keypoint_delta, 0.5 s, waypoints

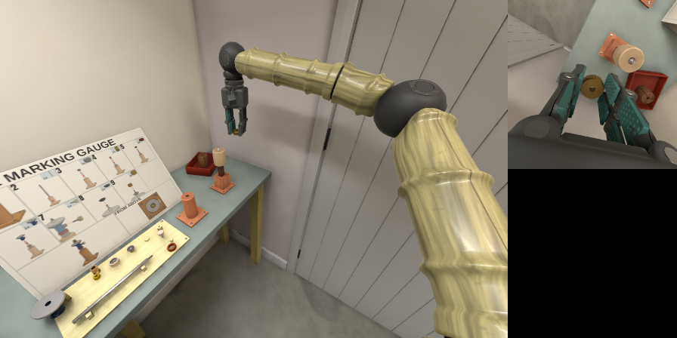R -65 263 666, 0 100 1, -94 0 33, 30. Base. Camera 536, 0 56 83, 100 0 0

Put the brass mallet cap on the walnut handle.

R463490492491499526506499473 B500500500
